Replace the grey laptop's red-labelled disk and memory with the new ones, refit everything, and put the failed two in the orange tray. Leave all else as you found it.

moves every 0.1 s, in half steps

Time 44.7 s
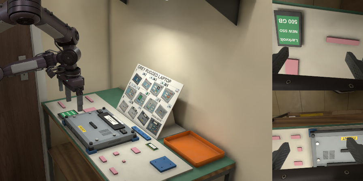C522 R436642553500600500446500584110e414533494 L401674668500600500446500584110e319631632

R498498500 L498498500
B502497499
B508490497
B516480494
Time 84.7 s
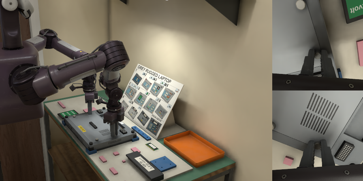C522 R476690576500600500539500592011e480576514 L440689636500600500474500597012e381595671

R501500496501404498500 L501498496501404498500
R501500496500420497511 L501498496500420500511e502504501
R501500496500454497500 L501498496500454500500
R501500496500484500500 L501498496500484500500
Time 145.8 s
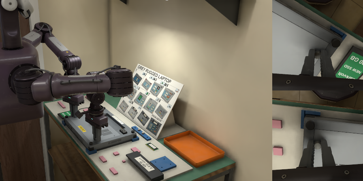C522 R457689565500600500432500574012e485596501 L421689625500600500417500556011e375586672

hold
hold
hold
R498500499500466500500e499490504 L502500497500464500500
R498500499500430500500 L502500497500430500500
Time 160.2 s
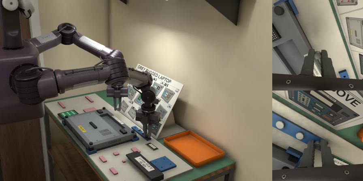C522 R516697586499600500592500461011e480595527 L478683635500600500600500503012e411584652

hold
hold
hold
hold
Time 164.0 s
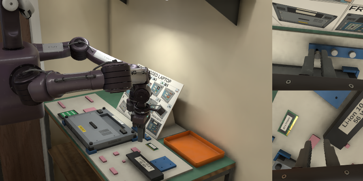C522 R507681551500600500468500405022e483586486 L502693610500600500553500415012e432595621

R496498502
hold
hold
hold
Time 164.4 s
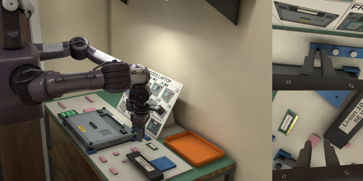C522 R507681551500600500468500405022e483586486 L501693610500600500553500415012e431595622

L498508503
L499518504
L496520502
L496516499501500498511
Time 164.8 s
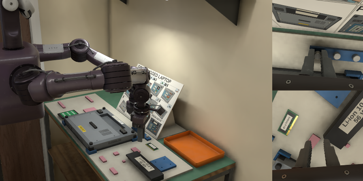C522 R507681551500600500468500405022e483586486 L502696611500600500553501415012e432597621

hold
hold
hold
hold
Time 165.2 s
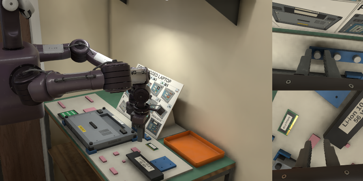C522 R507681551500600500468500405022e483586486 L502697610500600501553501415023e432598621

hold
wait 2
L496474502
L494450501498500499507
L492440501498496499500
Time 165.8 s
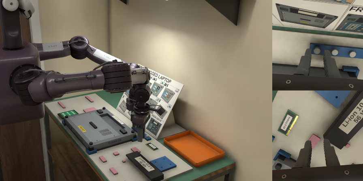C522 R507681551500600500468500405022e483586486 L502692610501600500553500415023e431594623

L486448499499492502500
L478466496499484502500
L469484495500478500500
L462492495500472500500
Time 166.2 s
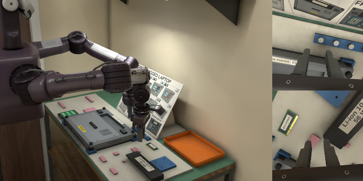C522 R507681551500600500468500405022e483586486 L497684610500600500564500423030e429589628

L456494493500466500500
L453496493500464500500
L454498492500464500500
L456498493500464500500
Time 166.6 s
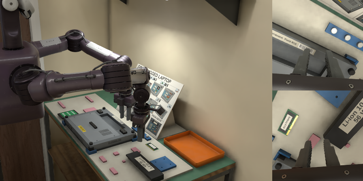C522 R507680551500600500468500405022e483586486 L488683608500600500582500443030e424589637

L456498493500466500500e485500524
L456496493500466500500e485492521
L456496493500464500500e484486518
L454496492499464502500
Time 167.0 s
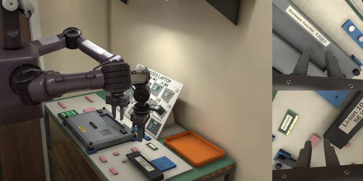C522 R507681551500600500468500405022e483586486 L478683606501600501595500467030e420587643

L454498492499464502500
L456498493500464500500e484494518
L454498492500466500500e485486514
L454496492500466500500e487496515
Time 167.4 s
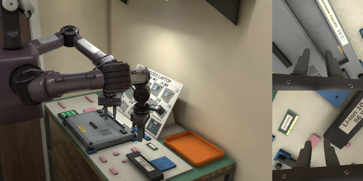C522 R507681551500600500468500405022e483586486 L469682604500600501600500493030e416586647

L455498490500464500500e486500517
L456498493500464500500e486492512
L456498493499464502500e486490512
L457496491499464502500e486492512
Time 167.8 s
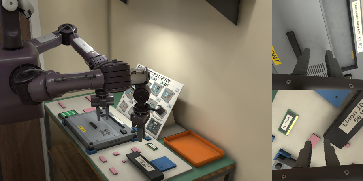C522 R507680551500600500468500405022e483586486 L460682602500600500598500521030e412584651

L456498493500464500500
L456498493500466500500
L459496492500468500500
L465498494500472500500e490500510
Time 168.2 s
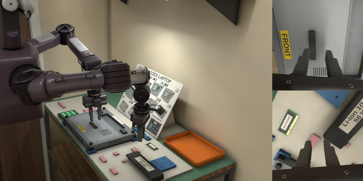C522 R507680551500600500468500405022e483586486 L452682601500600500591500543030e409585654

L474498496500480500500e494494505
L485498497500490500500e497494500
hold
hold
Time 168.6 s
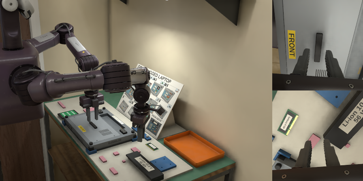C522 R507681551500600500468500405022e483586486 L448682600500600500586500551030e408584655

hold
hold
hold
L500500500
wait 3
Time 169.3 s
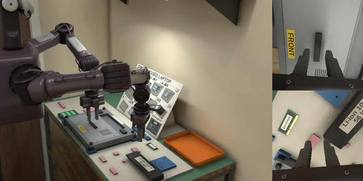C522 R507681551500600500468500405022e483586486 L449682600500600500586500551030e408584655

L497518500
L497534500
L497536500
L499528502
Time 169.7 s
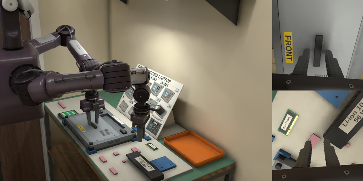C522 R507681551500600500468500405022e483586486 L449687600500600500586500551030e409587654

L497516500
L497504500
hold
L497500500500500500470
hold
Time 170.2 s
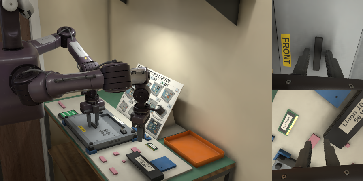C522 R507680551500600500468500405022e483586486 L449690601500600500586500551030e410588654

hold
hold
hold
hold
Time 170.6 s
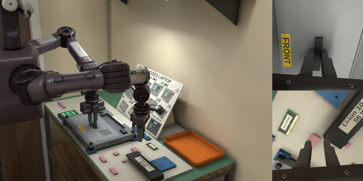C522 R507680551500600500468500405022e483586486 L449690601500600500586500551013e410589654

hold
hold
L499486502
L499472502
L495464506500502500500
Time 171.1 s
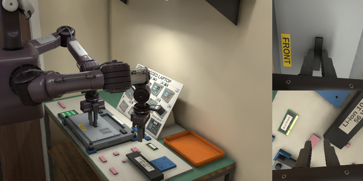C522 R507681551500600500468500405022e483586486 L449688601500600500586500551013e409587655

L491466513500506500500
L484476533500516500500
L478490551500524500500e460488528
L472498563500530500500e448488534
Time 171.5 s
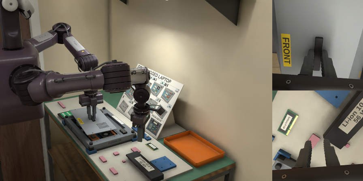C522 R507680551500600500468500405022e483586486 L446682608500600500591500541013e402584659

L468498571500534500500e440490536
L468498575500534500500e437498533
R495498504500502500477 L468498575500534500500e433496531
R484498518503506502500 L468498575500536500500
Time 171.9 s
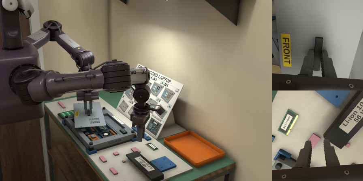C522 R507680552500600500467500405022e483586486 L440682624500600500599500516013e388582667

R470498538508512506500 L466498574500536500500
R454498560511518508500 L466498574502536501500
R442498574515524511500 L469498574503536500500
R436500582516526512500 L469498574501536498500e444502509
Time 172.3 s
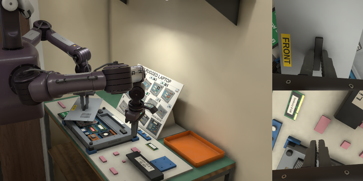C522 R498680564494599508455505411000e484589490 L433682640500600500599500488013e373584672

R438500583515526513500 L469498574500534500500
R438498583515524513500e505518538 L469498574500534500500
R438498583514524515500e504516540 L467498573502536501500
R436496582513526517500 L467498573502536501500e452524505
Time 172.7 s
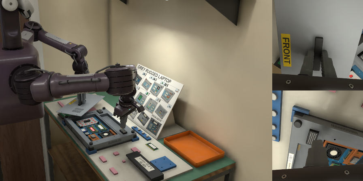C522 R484681583487597520438508422000e485593497 L426683657500600500593500462013e360585673

R439496582514526518500 L469496574500536500500
R439498582514524518500 L467498573500536500500
R439498582513524517500 L470496572503536500500
R440496580512524518500 L470496572503536500500
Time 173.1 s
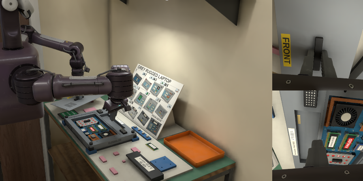C522 R472680599480593531425506434000e485600506 L420683672500600499581500441013e349590673

R442496574512522518500 L468498571500536500500
R452498559509518514500 L470498569500534500500
R466498544506512512500 L471500568502532501500
R482498522505506506500 L476512554503528500500
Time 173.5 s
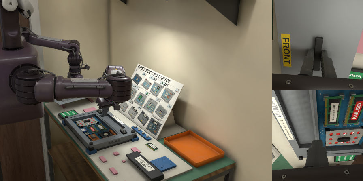C522 R460680616474587541415500447000e484606513 L413683690500600500560500420013e345593673

R493498503503502502500 L482526539501522498500e503516502
L489538522500512500500e512514504
L494542508e516512504
L497526500502502501500
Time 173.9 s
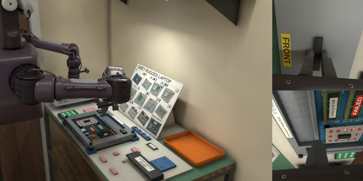C522 R460680617474586543415500448000e484607513 L410691696500600499552500414013e345596673

hold
L501494496501500498500
hold
L500496497
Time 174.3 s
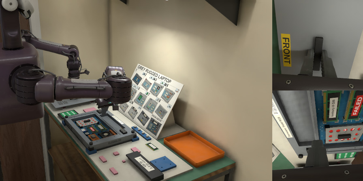C522 R460680617474586543415500448000e484607513 L410692696500600500551500414013e345596673

hold
R502500497 L501498496
Re499492502 L501496496
hold
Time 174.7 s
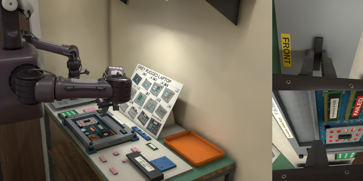C522 R460680617474586543415500448000e484606513 L411693696500600500551500414013e345596673

L500496497
hold
hold
L500504497
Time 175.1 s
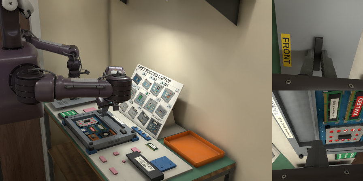C522 R460680617474586543415500448000e484606513 L411693696500600500551500414013e345596673

L500512497
L498514496500502500500
L498512496500502500517
L500506497500500500500
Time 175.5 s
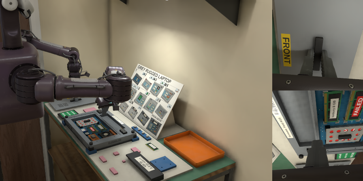C522 R460680617474586543415500448000e484606513 L411696696500600500551500414013e347596673

hold
hold
R500500497
hold
R500498497
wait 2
